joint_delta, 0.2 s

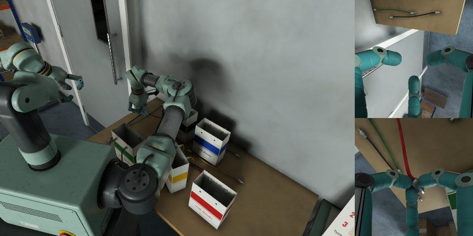R joints 98 11 -107 75 -111 86 38, 594 -22 1027, 14 2 -99, -99 -2 -14, 9, tips 0 -12 132, 13 8 133, -10 2 131. L joints 98 58 -67 132 -123 107 -138, 440 203 1218, 45 -25 -86, -89 -6 -45, 39, tips 0 28 132, 24 -13 132, -24 -14 132. Torso joints 453. Base. Camera -229 -338 1801, 73 11 -68, 20 -98 6

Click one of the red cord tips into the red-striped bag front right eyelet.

R535531508485485478471491t500504498i492494495m506501497 L500500500500500500500501t500500500i500500500m500500500 B500500500
